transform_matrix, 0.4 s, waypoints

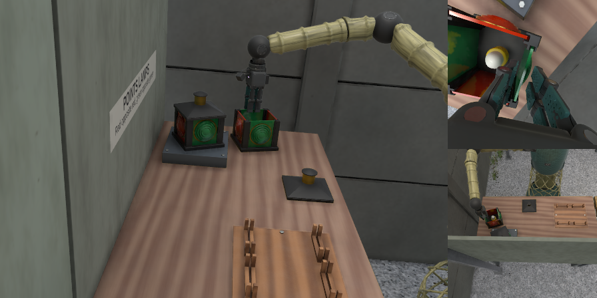R 820 -509 983, 1 -1 -100, 40 -92 1, 26. Base. Camera 718 1209 1572, 10 -90 -41, -99 -15 8
matrix: 0.918 0.396 0.006 0.820 0.397 -0.918 -0.008 -0.509 0.002 0.010 -1.000 0.983; gripper: 0.026
base: 0.000 0.000 0.000

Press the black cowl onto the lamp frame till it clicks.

matrix: 0.919 0.393 0.010 0.794 0.393 -0.919 -0.007 -0.472 0.006 0.010 -1.000 1.033; gripper: 0.066
base: 0.001 0.000 0.000
